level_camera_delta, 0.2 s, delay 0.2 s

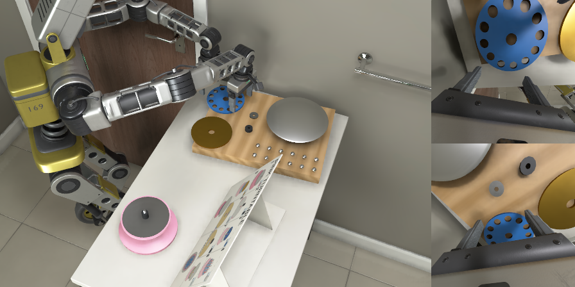R 83 1231 1213, 0 100 0, -63 0 -78, 90. L -26 1232 1302, 0 100 0, -63 0 -78, 90. Base. Camera 1307, -1 77 64, 100 1 0

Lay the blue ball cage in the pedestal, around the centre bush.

R499526500 L501526498500500500500 B500500500
